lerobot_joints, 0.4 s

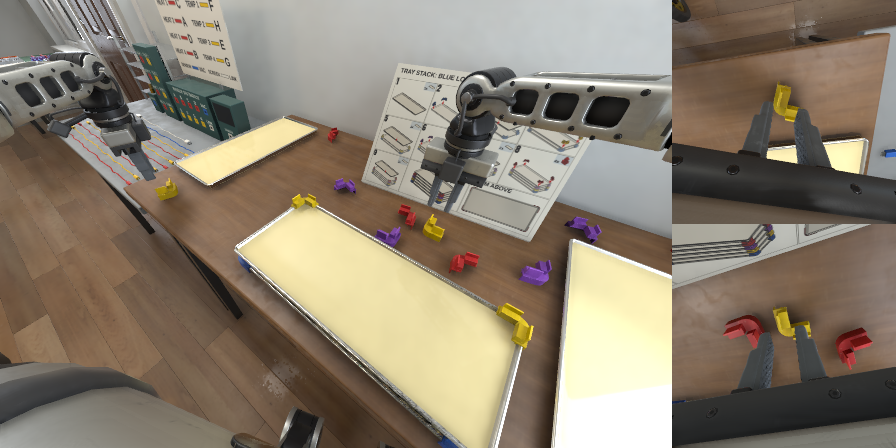R joints 101 13 -108 64 -73 81 66, 545 -74 960, -1 0 -100, -31 -95 0, 24. L joints 99 64 -107 43 -81 87 116, 455 608 960, 0 0 -100, 67 74 0, 24. Torso joints 407. Base. Camera 117 24 1281, 67 21 -71, 29 -96 0
{"right_j1.pos": 100.8, "right_j2.pos": 13.2, "right_j3.pos": -108.5, "right_j4.pos": 63.9, "right_j5.pos": -73.0, "right_j6.pos": 80.9, "right_j7.pos": 65.9, "right_grip.pos": 22, "left_j1.pos": 99.3, "left_j2.pos": 64.2, "left_j3.pos": -106.6, "left_j4.pos": 42.9, "left_j5.pos": -81.1, "left_j6.pos": 87.3, "left_j7.pos": 116.0, "left_grip.pos": 22, "t1.pos": 406.7, "forward.pos": 0.0, "left.pos": 0.0, "turn_left.pos": 0.0}

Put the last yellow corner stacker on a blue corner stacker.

{"right_j1.pos": 100.6, "right_j2.pos": 13.3, "right_j3.pos": -108.7, "right_j4.pos": 64.2, "right_j5.pos": -73.5, "right_j6.pos": 80.4, "right_j7.pos": 65.9, "right_grip.pos": 22, "left_j1.pos": 99.0, "left_j2.pos": 64.3, "left_j3.pos": -106.6, "left_j4.pos": 43.3, "left_j5.pos": -81.1, "left_j6.pos": 87.0, "left_j7.pos": 116.3, "left_grip.pos": 22, "t1.pos": 406.6, "forward.pos": 0.0, "left.pos": 0.0, "turn_left.pos": 0.0}
